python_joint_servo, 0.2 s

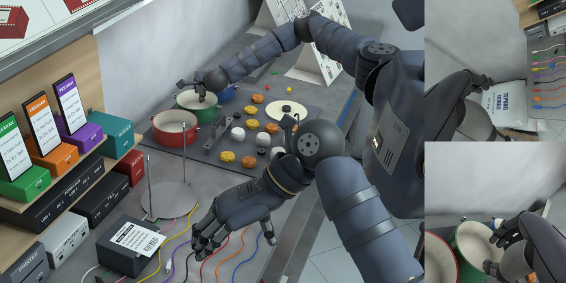R joints 85 77 -112 91 28 -82 117, 472 -661 129, 5 -38 -92, 13 -91 39, 28, tips 15 25 124, 21 68 126, 4 68 125, -12 69 122, -28 71 109. L joints 75 61 -43 124 71 -102 51, 475 270 375, 0 0 -100, -100 0 0, 96, tips 15 12 123, 21 -106 124, 4 -106 125, -13 -107 122, -28 -104 102. Torso joints 788. Base. Camera 575 861 973, -8 -82 -56, -100 8 2
right.servo_j([1.478, 1.340, -1.960, 1.581, 0.491, -1.426, 2.043])
right.gripper.move(0.028)
right.move_thumb(0.015, 0.025, 0.124)
right.move_index(0.021, 0.068, 0.126)
right.move_middle(0.004, 0.068, 0.125)
right.move_ring(-0.012, 0.069, 0.122)
right.move_little(-0.028, 0.071, 0.109)
left.servo_j([1.317, 1.073, -0.744, 2.159, 1.243, -1.773, 0.883])
left.gripper.move(0.096)
left.move_thumb(0.015, 0.012, 0.123)
left.move_index(0.021, -0.106, 0.124)
left.move_middle(0.004, -0.106, 0.125)
left.move_ring(-0.013, -0.107, 0.122)
left.move_little(-0.028, -0.104, 0.102)
torso.move(0.788)
base.move(0.000, 0.000, 0.000)

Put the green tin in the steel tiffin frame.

right.servo_j([1.425, 1.268, -2.043, 1.499, 0.489, -1.352, 2.159])
right.move_thumb(0.015, 0.025, 0.125)
left.servo_j([1.319, 1.072, -0.743, 2.158, 1.245, -1.776, 0.882])
torso.move(0.787)
